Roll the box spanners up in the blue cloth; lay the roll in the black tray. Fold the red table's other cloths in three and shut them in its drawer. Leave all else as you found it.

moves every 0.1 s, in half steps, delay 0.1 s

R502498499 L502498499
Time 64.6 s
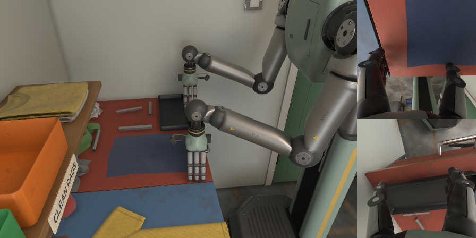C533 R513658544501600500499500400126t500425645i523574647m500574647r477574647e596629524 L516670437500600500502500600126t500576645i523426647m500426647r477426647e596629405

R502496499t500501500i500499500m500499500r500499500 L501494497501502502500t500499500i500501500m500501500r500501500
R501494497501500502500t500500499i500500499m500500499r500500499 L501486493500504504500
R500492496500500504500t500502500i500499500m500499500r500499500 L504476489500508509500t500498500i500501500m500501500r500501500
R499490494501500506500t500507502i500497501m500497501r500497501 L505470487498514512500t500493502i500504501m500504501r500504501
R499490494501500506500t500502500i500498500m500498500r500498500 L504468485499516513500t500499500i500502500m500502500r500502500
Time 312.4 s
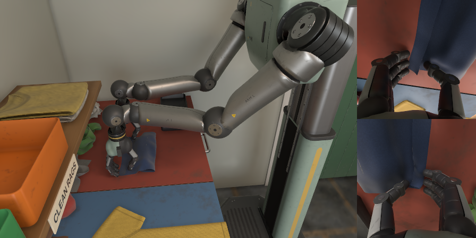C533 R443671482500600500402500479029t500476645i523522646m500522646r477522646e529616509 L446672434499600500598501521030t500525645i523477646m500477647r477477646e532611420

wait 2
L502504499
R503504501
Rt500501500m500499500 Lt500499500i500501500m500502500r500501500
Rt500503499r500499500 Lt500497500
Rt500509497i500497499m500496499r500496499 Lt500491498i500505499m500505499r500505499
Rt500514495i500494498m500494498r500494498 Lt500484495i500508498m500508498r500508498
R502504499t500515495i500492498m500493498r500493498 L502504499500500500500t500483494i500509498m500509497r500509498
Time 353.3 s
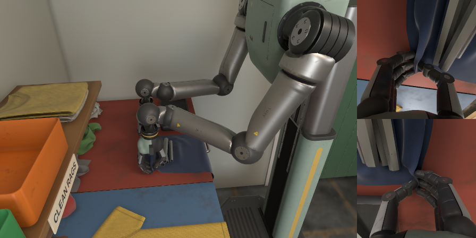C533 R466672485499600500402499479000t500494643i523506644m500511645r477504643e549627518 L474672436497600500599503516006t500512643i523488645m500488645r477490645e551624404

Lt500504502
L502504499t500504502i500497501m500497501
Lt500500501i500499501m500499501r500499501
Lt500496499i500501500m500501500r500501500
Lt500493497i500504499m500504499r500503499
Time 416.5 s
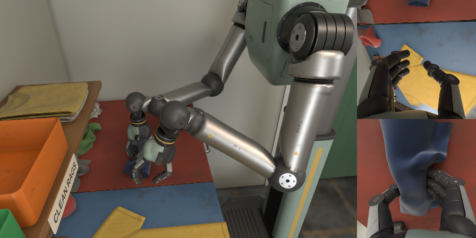C533 R462671454500600500400500501046t500465645i523529647m500528647r477528647e535618501 L477643393463593498593537498029t500524645i523477647m500477647r477477647e572626379

hold
Rm500499500
hold
hold
hold
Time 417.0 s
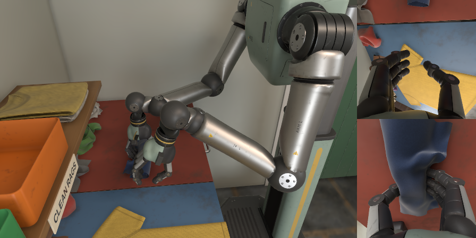C533 R462671454500600500400500501046t500464645i523529647m500529647r477528647e535618501 L477643393463593498593537498029t500524645i523477647m500477647r477477647e572626379

hold
hold
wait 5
Ri500499500
Ri500501500m500501500r500501500
Rt500504500r500502500
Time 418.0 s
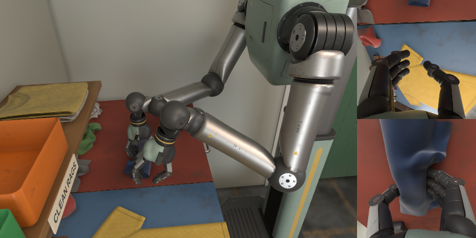C533 R462671454500600500400500501046t500464645i523529647m500529647r477528647e535618501 L477643393463593498593537498029t500524645i523477647m500477647r477477647e572626379

R501502504t500505500
Rt500503500i500498500m500499500r500499500
R501502502t500501500i500499500r500499500
Rt500507498i500496499m500495499r500496499
Rt500514496i500492498m500492498r500493498
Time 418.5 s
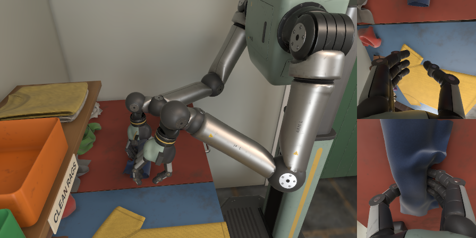C533 R462671454500600500400500501047t500465645i523530647m500530647r477530647e535618501 L477643393463593498593537498029t500524645i523477647m500477647r477477647e572626379

Rt500520495i500490498m500490497r500491498
Rt500516496i500492498m500491498r500492499
Rt500511498i500494499m500494499r500495499
Rt500506500i500496500m500496500r500497500
Rt500505500i500497500m500497500r500498500
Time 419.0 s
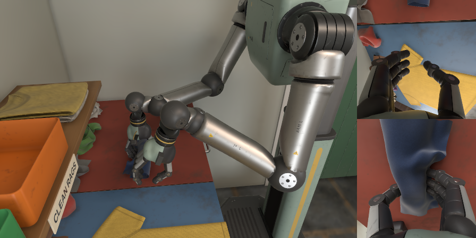C533 R462670454500600500400500501043t500467644i523529646m500528646r477528646e535618500 L477643393463593498593537498029t500524645i523477647m500477647r477477647e572626379

hold
R501506504m500496499
hold
hold
hold
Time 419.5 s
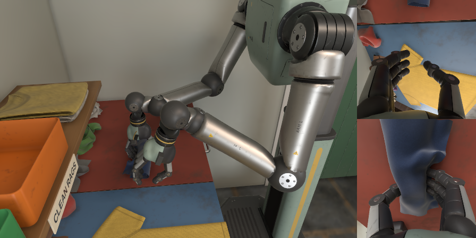C533 R462671454500600500400500501045t500466645i523529647m500529647r477529647e535618500 L477643393463593498593537498029t500524645i523477647m500477647r477477647e572626379

hold
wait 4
R503504503501500504500t500506499m500497499
R505504503t500504500i500499500m500499500r500499500
R507504502501500504500t500499500i500504500m500504500r500504500
R509504501500500506500t500500501i500503500
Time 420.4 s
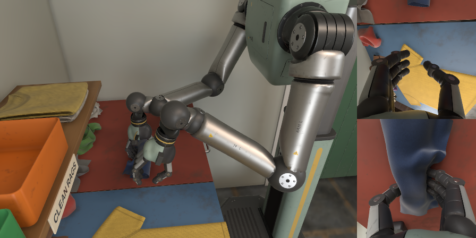C533 R462671454498600500400498501046t500466645i523530647m500530647r477530647e536618501 L477643393463593498593537498029t500524645i523477647m500477647r477477647e572626379

R509504503499500511500t500497500i500506500m500507500r500507500
R508502504500500513500t500496500i500506500m500507500r500507500
Rt500495500m500505500r500505500
R505504503t500494500i500502500m500502500r500502500
Rt500493500
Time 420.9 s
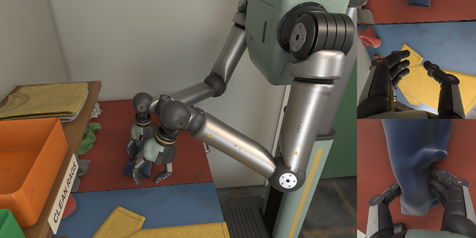C533 R463671454492600500400492501055t500465645i523537647m500537647r477537647e538620504 L477643393463593498593537498029t500524645i523477647m500477647r477477647e572626379

Rm500499500r500499500
Rt500493501
hold
Rt500494501
Rt500498501
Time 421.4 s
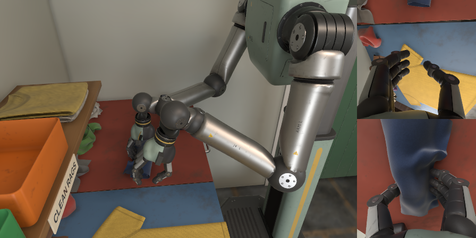C533 R463671454492600500400492501057t500462644i523537647m500537647r477537647e538620504 L477643393463593498593537498029t500524645i523477647m500477647r477477647e572626379

Rt500504500i500498500m500498500r500498500
R501504502t500509499i500495499m500495499r500495499
Rt500514498i500492499m500492499r500492499
R499504503t500519496i500490498m500490498r500491498
Rt500516497i500492499m500492499r500492499
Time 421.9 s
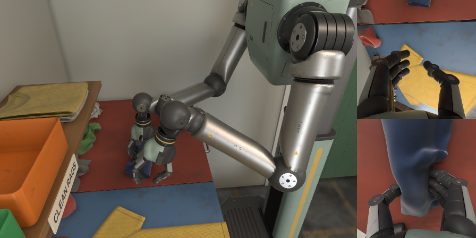C533 R463671454492600500400492501047t500467644i523533646m500532646r477532646e538620504 L477643393463593497593537498029t500524645i523477647m500477647r477477647e572626379

Rt500511498i500494499m500494499r500494499
Rt500506500i500496500m500496500r500496500
Rt500504500i500497500m500497500r500497500
R499504503
R499504503
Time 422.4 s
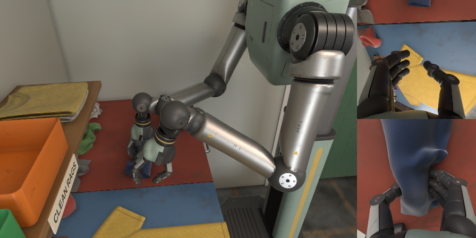C533 R463671454492600500400492501046t500468644i523532646m500532646r477532646e538620504 L477643393463593498593537498029t500524645i523477647m500477647r477477647e572626379

hold
R499504503
hold
R499504503
hold
R499504503
R497504503
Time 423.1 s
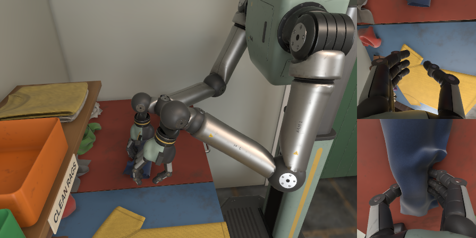C533 R463671454492600500400492501047t500467645i523532646m500531646r477531646e538620503 L477643393463593498593537498029t500524645i523477647m500477647r477477647e572626379

hold
R499504503
hold
hold
hold
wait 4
